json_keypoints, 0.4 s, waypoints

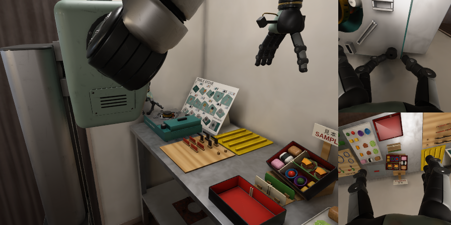R 548 -102 1335, 0 0 -100, 0 100 0, 126, tips 0 -75 145, 23 74 147, 0 74 147, -23 74 147. L 318 720 942, 5 17 -98, -99 -12 -7, 33, tips 0 25 145, 23 -103 129, 0 -26 147, -23 -102 130. Base. Camera 8 -621 1432, 31 89 -34, 94 -34 -3
{"right": {"points": [548.4, -101.4, 1454.6, 548.3, -174.8, 1334.8, 548.2, -28.7, 1334.4], "thumb": [0.0, -75.3, 145.1], "index": [23.0, 73.7, 146.7], "middle": [0.0, 73.7, 146.7], "ring": [-23.0, 73.7, 146.7]}, "left": {"points": [311.8, 699.5, 1060.3, 291.8, 716.9, 940.3, 344.5, 723.4, 944.3], "thumb": [0.0, 25.1, 144.9], "index": [23.0, -103.1, 128.7], "middle": [0.0, -25.9, 146.8], "ring": [-23.0, -101.5, 130.2]}, "base": [0.0, 0.0, 0.000]}

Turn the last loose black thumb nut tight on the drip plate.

{"right": {"points": [549.9, -102.1, 1453.9, 549.6, -175.5, 1334.1, 549.6, -29.4, 1333.6], "index": [23.0, 73.6, 146.8], "middle": [0.0, 73.6, 146.8], "ring": [-23.0, 73.6, 146.8]}, "left": {"points": [322.8, 690.9, 1059.0, 301.3, 705.4, 939.1, 350.6, 717.5, 942.5], "thumb": [0.0, 26.4, 144.8], "middle": [0.0, -22.9, 146.9], "ring": [-23.0, -102.8, 128.9]}, "base": [-0.1, -0.3, 0.000]}
